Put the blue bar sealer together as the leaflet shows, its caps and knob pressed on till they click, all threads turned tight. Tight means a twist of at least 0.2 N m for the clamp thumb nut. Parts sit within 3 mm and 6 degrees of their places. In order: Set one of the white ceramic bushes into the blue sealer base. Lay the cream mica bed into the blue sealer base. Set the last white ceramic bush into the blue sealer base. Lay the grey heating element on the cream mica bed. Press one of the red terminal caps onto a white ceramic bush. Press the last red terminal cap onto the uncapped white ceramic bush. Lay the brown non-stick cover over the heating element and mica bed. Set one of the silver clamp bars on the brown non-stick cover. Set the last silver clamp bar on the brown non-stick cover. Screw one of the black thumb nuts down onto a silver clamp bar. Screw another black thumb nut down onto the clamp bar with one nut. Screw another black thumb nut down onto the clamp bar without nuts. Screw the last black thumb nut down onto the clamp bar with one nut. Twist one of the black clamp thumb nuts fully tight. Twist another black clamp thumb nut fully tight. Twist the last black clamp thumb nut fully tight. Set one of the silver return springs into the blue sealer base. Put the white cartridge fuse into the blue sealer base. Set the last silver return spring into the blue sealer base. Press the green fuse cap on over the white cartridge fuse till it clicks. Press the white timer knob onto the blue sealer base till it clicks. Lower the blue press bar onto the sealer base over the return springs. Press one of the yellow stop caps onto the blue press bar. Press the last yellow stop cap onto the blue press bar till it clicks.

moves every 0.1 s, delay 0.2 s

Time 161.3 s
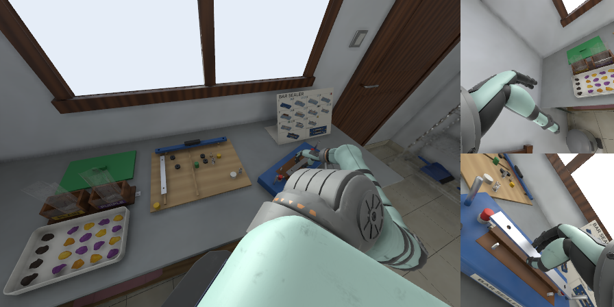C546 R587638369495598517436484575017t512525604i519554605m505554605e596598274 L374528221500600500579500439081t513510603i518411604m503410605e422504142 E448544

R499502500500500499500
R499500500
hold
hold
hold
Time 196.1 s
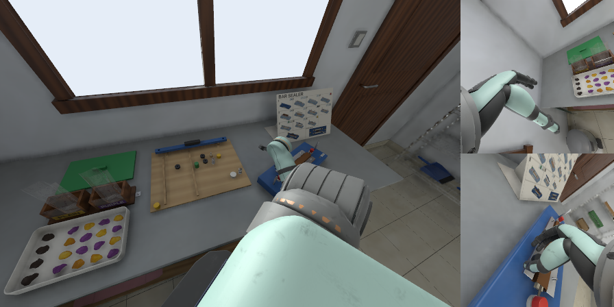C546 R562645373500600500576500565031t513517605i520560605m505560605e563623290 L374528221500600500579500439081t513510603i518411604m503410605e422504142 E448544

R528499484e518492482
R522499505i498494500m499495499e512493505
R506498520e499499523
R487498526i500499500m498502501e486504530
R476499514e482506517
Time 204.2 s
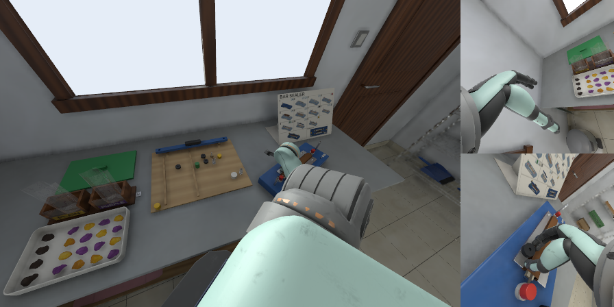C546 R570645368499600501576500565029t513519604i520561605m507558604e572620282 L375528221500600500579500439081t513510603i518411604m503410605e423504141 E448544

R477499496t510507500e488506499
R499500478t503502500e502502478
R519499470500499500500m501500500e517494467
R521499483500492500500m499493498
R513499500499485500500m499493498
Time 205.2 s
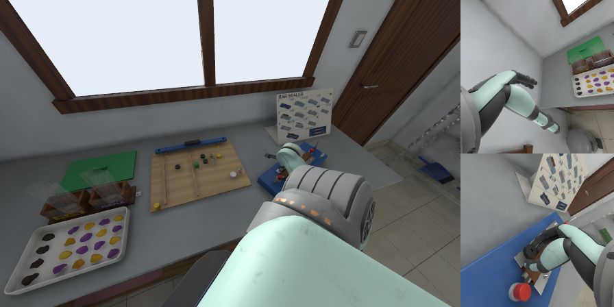C546 R566646370500600500556500583029t513518605i519560605m505560605e578615282 L374528221500600500579500439081t513510603i518411604m503410605e421504142 E448544

R501498500501468501500i500501500
R501497499501480501500
Rt499500500
R501499500t498499500
hold
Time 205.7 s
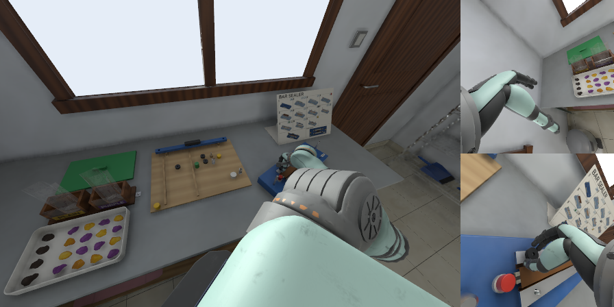C546 R566646370500600500506500600029t514519604i520560605m505561605e593601278 L374528221500600500579500439081t513510603i518411604m503410605e422504142 E448544

Rt499499500
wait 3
Rt499499500
hold
R500500501
hold
R500500500
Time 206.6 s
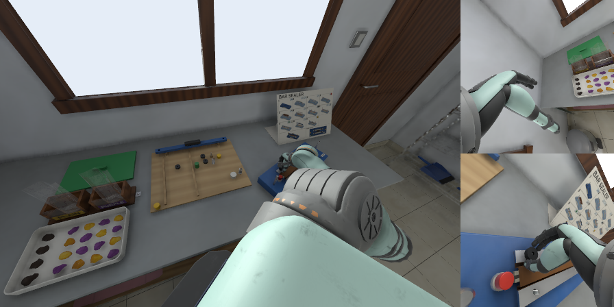C546 R566646370499600500505500600030t513518604i520561605m505561605e594600278 L374528221500600500579500439081t513510603i518411604m503410605e422504142 E448544

hold
Rt499500500
hold
hold
Rt499501500
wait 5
Rt500505500i500495500m500496500
R500500500
Rm500496500
Rt500505500i500495500m500496500
Ri500495500m500496500
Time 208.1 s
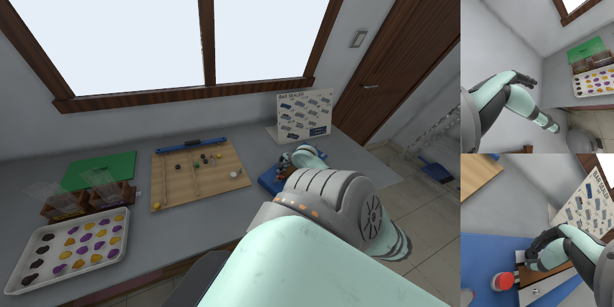C546 R566646370499600500505500600024t512520605i520557605m505557605e594601279 L374528221500600500579500439081t513510603i518411604m503410605e422504142 E448544

Rt501500500i501500500m500496500
Rt501506498i500497499m500499499
Rt502516496i499493498m500495498
Rt503525491i498488496m500491496
Rt503526491i498488496m500490496
Rt503522492
Rt503523492i498487496m499490496
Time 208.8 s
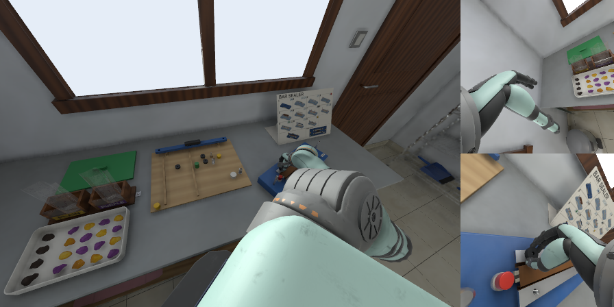C546 R566646370499600500505500600018t512524604i520554605m505554605e594601279 L374528221500600500579500439081t513510603i518411604m503410605e422504142 E448544

R499500501500506500500t503522492i498488496
R499500501500517500500t504524492i498487496
R499500500500523500500t505525491m500489496
R500500500500523499500
R500500501500520499500t509525491m500488495
R501500500500516500500e487512506
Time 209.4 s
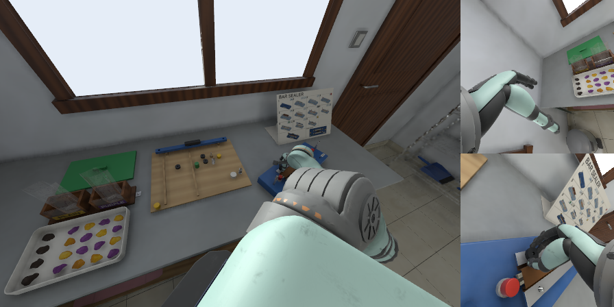C546 R566646370499600500525500597018t508524604i521553605m505555605e589606279 L374528221500600500579500439081t513510603i518411604m503410605e422504142 E448544

R501500500499513500500
R502500500499511500500t511525490m499486494
R502500499500510500500
R502500499500510500500
R501500499500510500500
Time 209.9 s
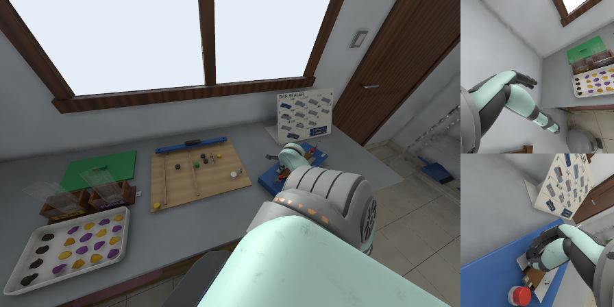C546 R566646370500600500551500586017t508524604i521551605m506556605e582613281 L374528221500600500579500439081t513510603i518411604m503410605e422504142 E448544

R501500499500509500500
R502500499499509500500t512525491
R502500499499510500500
R502500499500510500500
R502500499500510500500
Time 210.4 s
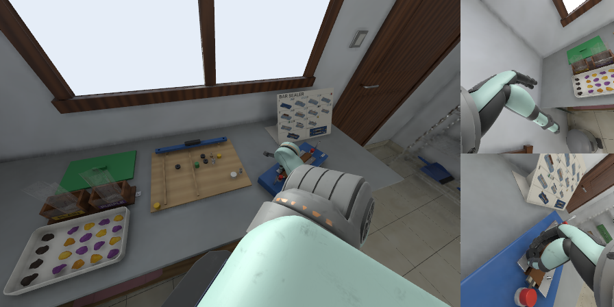C546 R566646370499600500565500576017t509524604i521552605m506556605e576617283 L374528221500600500579500439081t513510603i518411604m503410605e422504142 E448544

R501500499500510500500
R501500499499510500500
R502500498499508500500t511525490
R502500498500505500500
hold
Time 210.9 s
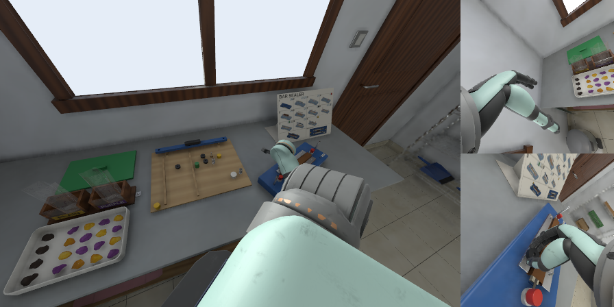C546 R566646370499600500577500564017t510524604i521551605m506556605e568621286 L374528221500600500579500439081t513510603i518411604m503410605e422504142 E448544

hold
Rt512525490m499485493
Rt507513496i498495498m499492497
Rt499500500i500499500m499500500
Rt499499500i500501500m500501500
Rt500499500i500502500m500501500
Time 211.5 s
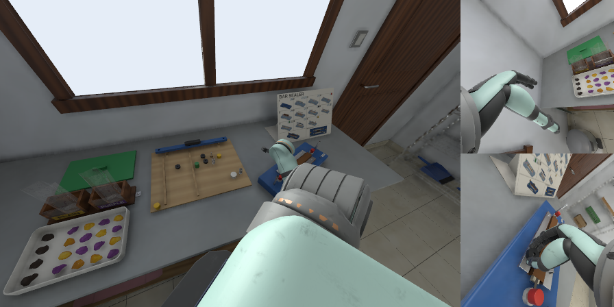C546 R566646370499600501579500561018t511524604i521552605m506556605e567622286 L374528221500600500579500439081t513510603i518411604m503410605e422504142 E448544

Rt501498500i500502500m500502500
R501499499t501498500i500503500m500502500
Rt502491500i500510500m500508500
Rt502492500i499512500m500507500
Rt502494500i498510500m500504500
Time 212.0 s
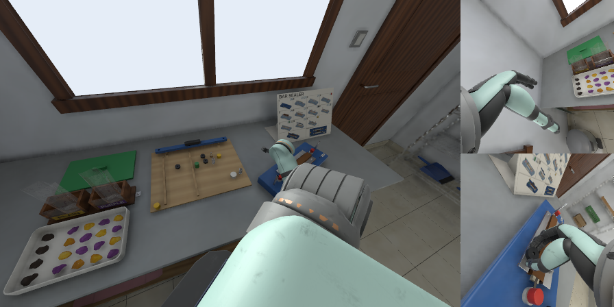C546 R566646370499600500580500561024t510521604i522555605m506559605e566622286 L374528221500600500579500439081t513510603i518411604m503410605e422504142 E448544

Rt501498500i498503500
hold
hold
Ri500499500
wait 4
R500498500
R500494500e502498502
R500489500
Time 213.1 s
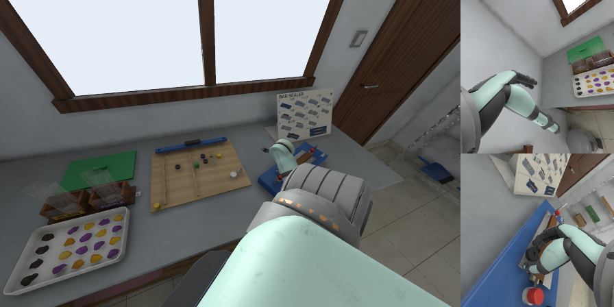C546 R566646370499600500580500561038t512514604i520565605m506565605e566622286 L374528221500600500579500439081t513510603i518411604m503410605e422504142 E448544

R494485501500498500500
R481483505500496500500
R468486509500493500500
R457494511500490500500e483504517
R452499512500489500500e484503517
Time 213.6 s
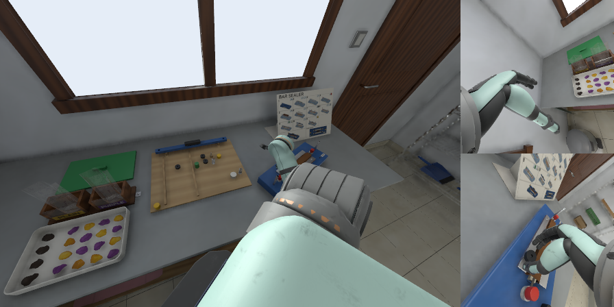C546 R562640371499600500578500563038t512514604i520565605m506565605e563623289 L374528221500600500579500439081t513510603i518411604m503410605e422504142 E448544

R451500513500489500500e482502518
R450500513500489500500e481501519
R451500513500489500500
R451500513500489501500
R451500513500489501500
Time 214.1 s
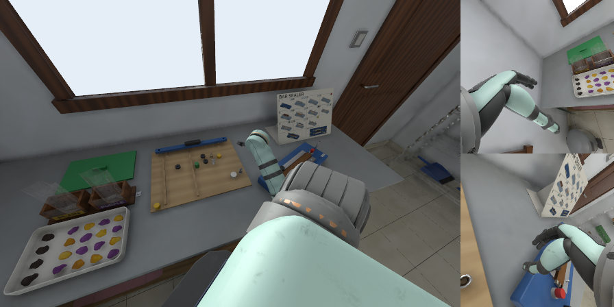C546 R536639378500600500564500577038t512514604i520564605m506565605e553625299 L374528221500600500579500439081t513510603i518411604m503410605e422504142 E448544

R451500513500489501500e483496520
R452500512501489501500e484494521
R452500512501489501500e482493520
R452500513500489501500e479492521
R452500513500488501500e478490521
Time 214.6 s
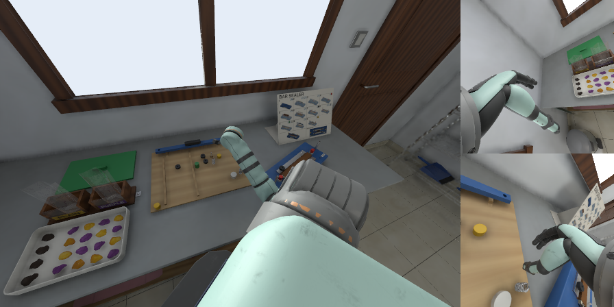C546 R508640385500600500546500589038t512514604i520564605m506565605e542623310 L374528221500600500579500439081t513510603i518411604m503410605e422504142 E448544

R452500512500488501500e478489521
R452499513501489501500e477487521
R451500513501489501500e475486521
R457503511500490501500e478486518
R467508508500492501500
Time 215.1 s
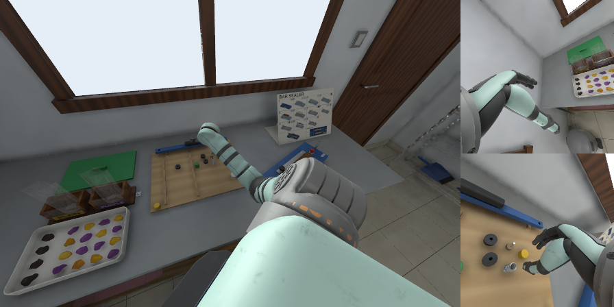C546 R481641392500600500526500597038t512514604i520564605m506565605e529617322 L374528221500600500579500439081t513510603i518411604m503410605e422504141 E448544

R479511505500495501500
R492510502
R500507500
hold
R501500499
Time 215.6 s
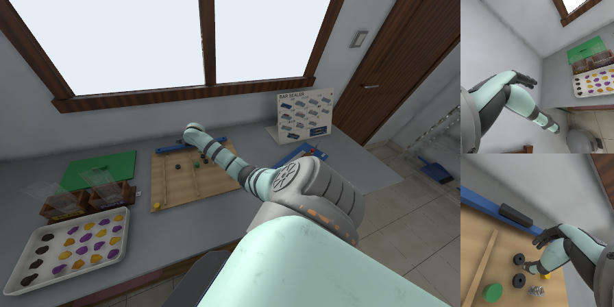C546 R465646396500600500514500599038t512514604i520564605m506565605e520612327 L375528221500600500579500439081t513510603i518411604m503410605e423504141 E448544

hold
hold
R501499500
hold
hold
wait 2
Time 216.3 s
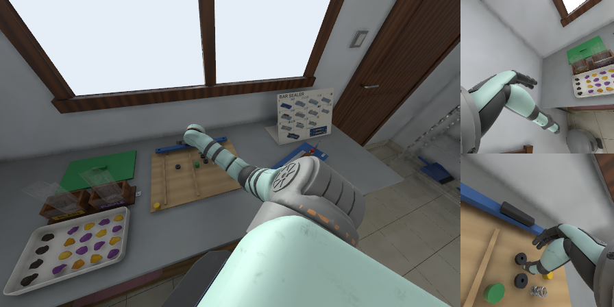C546 R465647396500600500514500599038t512514604i520564605m506565605e521612327 L374528221500600500579500439081t513510603i518411604m503410605e422504141 E448544

hold
hold
hold
R502498499
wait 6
R501504500
R501511500
R500517500
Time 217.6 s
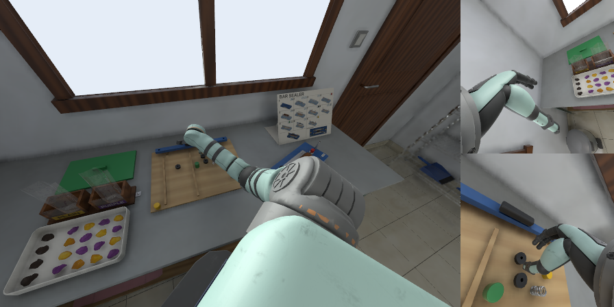C546 R465647396500600500514500599038t512514604i520564605m506565605e521612327 L374528221500600500579500439081t513510603i518411604m503410605e422504141 E448544

R500520499
R501516499
R501510500
hold
hold
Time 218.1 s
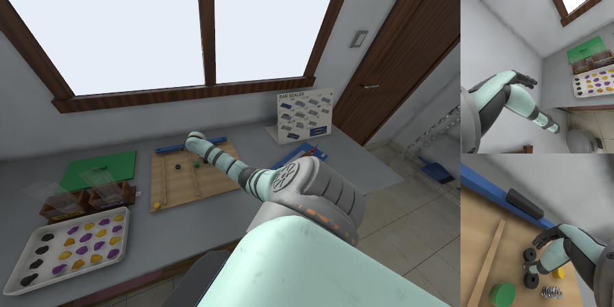C546 R465657396500600500514500599038t512514604i520564605m506565605e521613326 L374528221500600500579500439081t513510603i518411604m503410605e422504141 E448544

hold
R501499499t500505500i500495500m500495500
hold
Rt500505500i500495500m500494500
Rt500504500i500495500m500494500
Rt500504500i500495500m500494500
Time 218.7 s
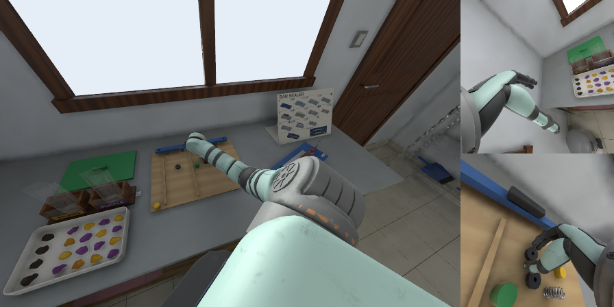C546 R465657396500600500514500599032t513517604i520561605m506561605e521613326 L374528221500600500579500439081t513510603i518411604m503410605e422504141 E448544

Rt500504500i500495500m500494500
Rt500504500i500495500m500494500
Rt500499500i500495500m500499500
Rt500504499i500499500m499498499
Rt501509498i500498499m499497498
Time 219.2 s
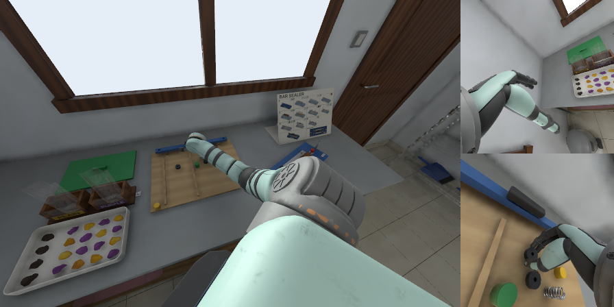C546 R465657396500600500514500599022t513520605i520555605m506554606e521613326 L374528221500600500579500439081t513510603i518411604m503410605e422504141 E448544

R500495500i499499499
R500489500i499497499m500496499
R504480499
R511470499500499500500t500507499i500496499e510499502
R523469500
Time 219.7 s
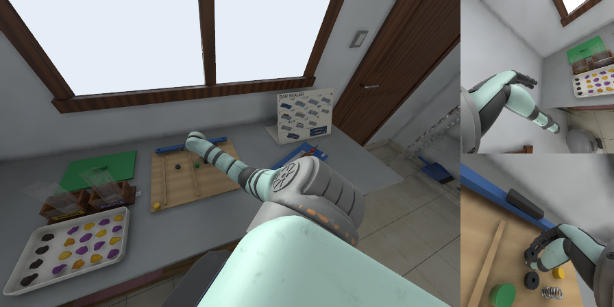C546 R465655396500600500514500599020t513522604i520555605m505554605e521613326 L374528221500600500579500439081t513510603i518411604m503410605e422504141 E448544

R538478501t500508498
R548488500500499500500i499496499
R552493501
R553495501500499500500e543499493
R552496500e544496493
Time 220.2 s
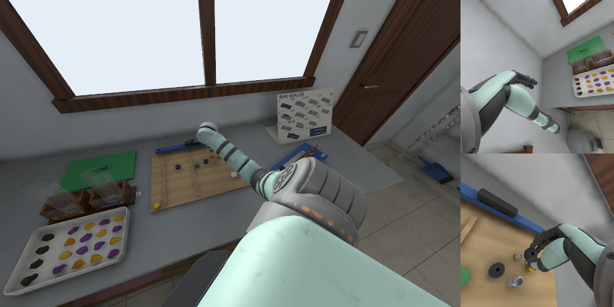C546 R480644397500600500512500599020t512522604i520555605m505554606e534615325 L374528221500600500579500439081t513510603i518411604m503410605e422504141 E448544

R552496500
R552495501500499499500
R551495501
R551495500500499500500
R552495500
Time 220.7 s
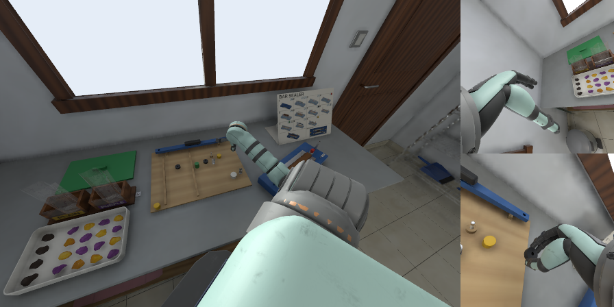C546 R509642397500600500510500599020t512522604i520555605m505554606e557613321 L374528221500600500579500439081t513510603i518411604m503410605e422504141 E448544

R552495500
R552496500500499500500
R552495500
R552495500
R552495500500500499500
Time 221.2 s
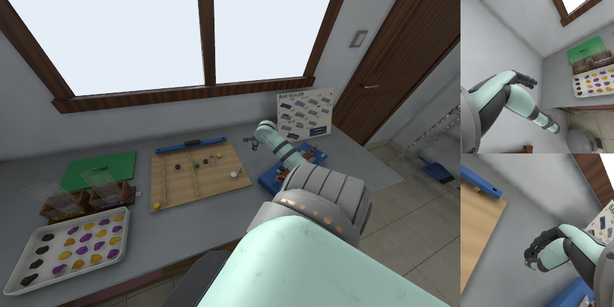C546 R538640398499600500508500600020t512522604i520555605m505554606e576606313 L374528221500600500579500439081t513510603i518411604m503410605e422504142 E448544

R551495500500499499500
R551495500
R551495500500499500500
R551495500
R551495500
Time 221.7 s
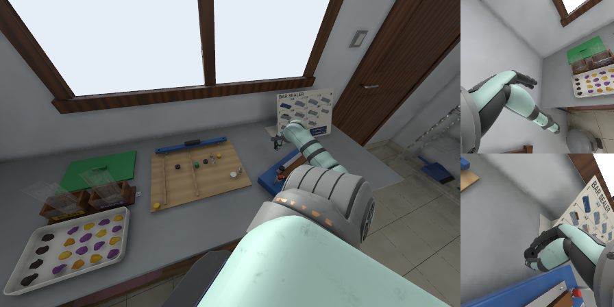C546 R567638399500600500507500600020t512522604i520555605m505554606e589598305 L374528221500600500579500439081t513510603i518411604m503410605e422504142 E448544

R551496500501499499500
R546499501
R537505500
R523508500500500500500
R509508500
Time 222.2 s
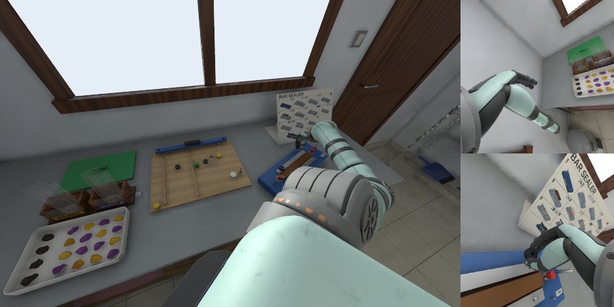C546 R594637399500600500505500600020t512522604i520555605m505554606e595591303 L374528221500600500579500439081t513510603i518411604m503410605e422504142 E448544

R501506499
R499503499500500499500
hold
hold
hold
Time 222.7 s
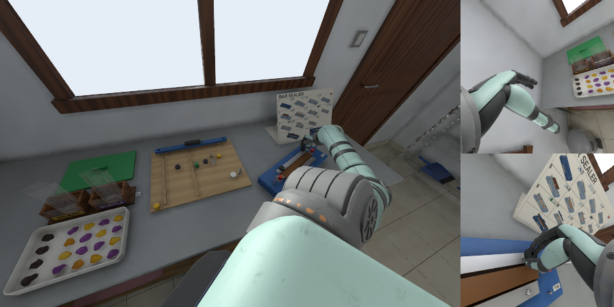C546 R601641399500600500505500600020t512522604i520555605m505554606e594592304 L374528221500600500579500439081t513510603i518411604m503410605e422504142 E448544

hold
R498498499
hold
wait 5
R499502500
R499506499
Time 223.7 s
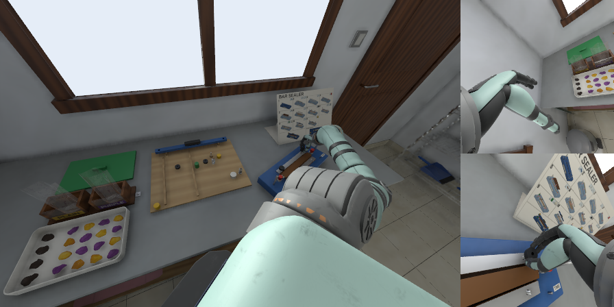C546 R600641399500600500505500600020t512522604i520555605m505554606e594592304 L374528221500600500579500439081t513510603i518411604m503410605e422504142 E448544

R499507499
R500506500500504500500
R500504500499523500500
R499501499499543500500e487517503
R499500499500551499500
